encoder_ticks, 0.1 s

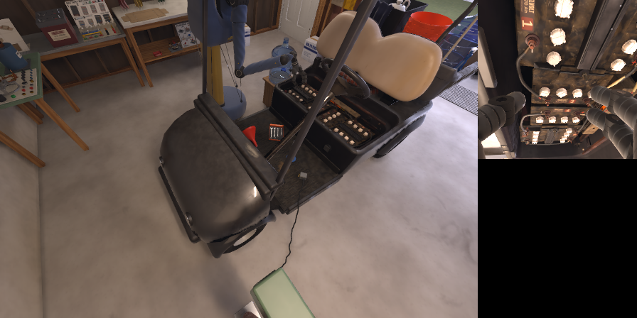R joints -10 12 47 116 -34 -87 -15, 443 -780 689, 19 -50 -84, 98 16 12, 79, tips 0 -52 176, 15 50 178, -15 50 178. Torso joints 671. Base. Camera -934 -1977 1822, 29 51 -81, 87 -50 0
1931,2189,2587,3363,1657,1053,1878,79,0,-52,176,15,50,178,-15,50,178,671,0,0,2048

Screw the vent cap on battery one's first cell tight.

1896,2213,2569,3366,1674,1093,1905,80,0,-51,176,15,50,178,-15,50,178,671,0,0,2048
